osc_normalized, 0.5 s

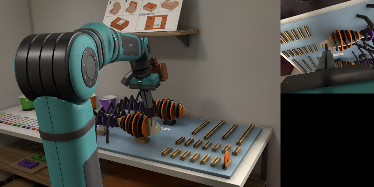R 570 171 181, 26 1 -97, -3 100 0, 4. Camera -346 -433 475, 80 56 -22, 56 -83 -6

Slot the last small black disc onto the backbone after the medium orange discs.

[-0.004, 0.000, -0.240, 0.000, 0.000, 0.000, 1.00]
